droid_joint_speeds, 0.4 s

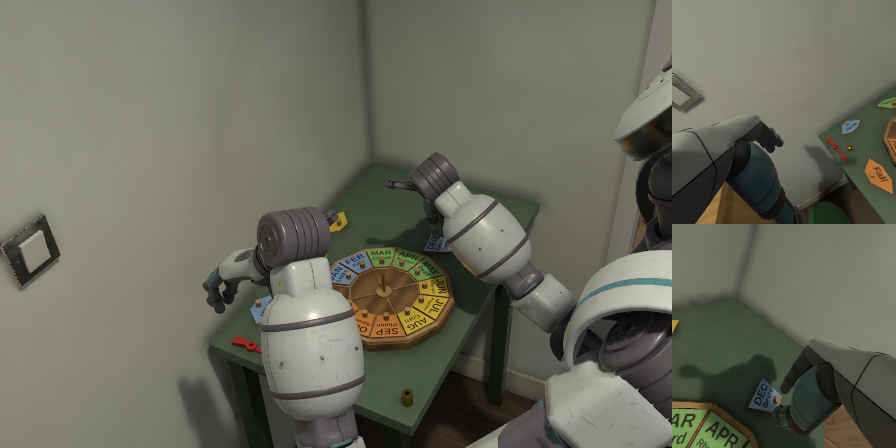R joints 33 2 9 113 -39 -111 55, 600 -411 90, 0 0 -100, 10 -99 0, 10, tips 21 36 153, 23 79 155, 9 54 93. L joints 58 27 -19 122 28 -112 32, 673 189 315, 0 0 -100, -100 0 0, 119, tips 21 14 152, 30 -130 154, 6 -130 154. Torso joints 511. Base. Camera 45 870 1205, 43 -66 -62, -86 -50 -8

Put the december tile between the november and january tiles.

[-0.12, 0.06, 0.08, -0.07, 0.14, 0.16, 0.04, 0.92, 0.000, 0.000, 0.000, 0.000, 0.000, 0.000, 0.000, 0.000, 0.000, 0.00, 0.00, 0.00, 0.00, 0.00, 0.00, 0.00, 0.00, 0.000, 0.000, 0.000, 0.000, 0.000, 0.000, 0.000, 0.000, 0.000, 0.001, 0.000, 0.000, 0.000]
